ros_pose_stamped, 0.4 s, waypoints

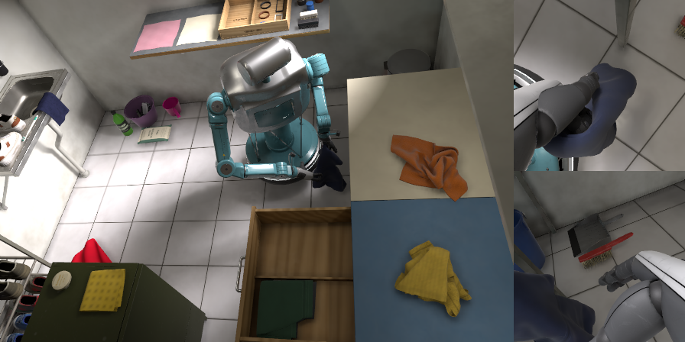R 343 86 371, -62 47 -63, 76 54 -36, 96, tips 15 -12 123, 21 103 125, 4 106 126. L 293 185 350, 63 -45 -63, 53 -35 77, 0, tips 54 -100 78, 23 -47 56, 5 -46 55. Base. Camera 1558 -125 2121, -61 -3 -79, 26 94 -24
right_pose: {position: {x: 0.3427, y: 0.0863, z: 0.3709}, orientation: {x: -0.480, y: -0.765, z: -0.036, w: 0.428}}
right_gripper: {position: 0.0960}
right_thumb: {thumb_x: 0.0148, thumb_y: -0.0125, thumb_z: 0.1229}
right_index: {index_x: 0.0208, index_y: 0.1033, index_z: 0.1250}
right_middle: {middle_x: 0.0038, middle_y: 0.1060, middle_z: 0.1255}
left_pose: {position: {x: 0.2929, y: 0.1854, z: 0.3497}, orientation: {x: 0.799, y: 0.421, z: 0.192, w: 0.383}}
left_gripper: {position: 0.0000}
left_thumb: {thumb_x: 0.0541, thumb_y: -0.1003, thumb_z: 0.0780}
left_index: {index_x: 0.0234, index_y: -0.0468, index_z: 0.0557}
left_middle: {middle_x: 0.0051, middle_y: -0.0458, middle_z: 0.0548}
base: {forward: 0.0000, left: 0.0000, turn_left: 0.000}

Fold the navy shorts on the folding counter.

right_pose: {position: {x: 0.3427, y: 0.0863, z: 0.3739}, orientation: {x: -0.480, y: -0.765, z: -0.035, w: 0.428}}
right_thumb: {thumb_x: 0.0154, thumb_y: -0.0127, thumb_z: 0.1233}
right_index: {index_x: 0.0208, index_y: 0.1055, index_z: 0.1242}
right_middle: {middle_x: 0.0038, middle_y: 0.1063, middle_z: 0.1255}
left_pose: {position: {x: 0.2929, y: 0.1854, z: 0.3526}, orientation: {x: 0.799, y: 0.421, z: 0.192, w: 0.383}}
left_thumb: {thumb_x: 0.0544, thumb_y: -0.1001, thumb_z: 0.0778}
left_index: {index_x: 0.0236, index_y: -0.0501, index_z: 0.0547}
left_middle: {middle_x: 0.0051, middle_y: -0.0488, middle_z: 0.0521}
